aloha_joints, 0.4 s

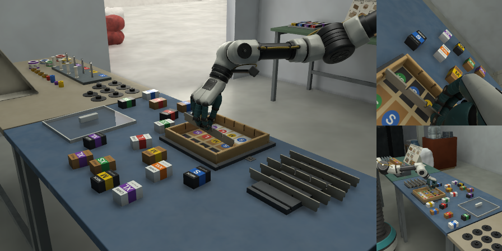R joints 25 49 59 60 -59 -34, 487 -614 68, 2 -6 -100, 99 10 1, 0, tips 16 42 123, 21 57 124, 4 54 122, -10 40 66, -22 39 60. Torso joints 421. Base. Camera 1221 155 499, -60 -70 -38, -76 65 -2
[0.443, 0.852, 1.029, 1.042, -1.026, -0.598, 0.00, 0.016, 0.042, 0.123, 0.021, 0.057, 0.124, 0.004, 0.054, 0.122, -0.010, 0.040, 0.066, -0.022, 0.039, 0.060, 0.421, 0.000, 0.000, 0.000]

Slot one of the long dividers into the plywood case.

[0.454, 0.830, 0.978, 1.046, -0.996, -0.638, 0.00, 0.017, 0.054, 0.119, 0.021, 0.052, 0.122, 0.004, 0.050, 0.120, -0.010, 0.040, 0.066, -0.021, 0.039, 0.060, 0.421, 0.000, 0.000, 0.000]
